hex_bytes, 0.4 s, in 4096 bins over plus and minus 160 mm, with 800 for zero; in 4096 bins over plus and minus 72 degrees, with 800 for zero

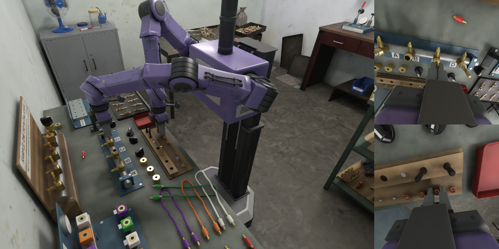R -132 682 837, 0 100 0, -49 1 87, 16. L -334 591 718, 0 100 1, -49 0 87, 6. Base. Camera 1548, -1 61 79, 100 1 0

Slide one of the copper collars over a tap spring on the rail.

7FB8017FF800800800FFF804800805800800800BD2800800800
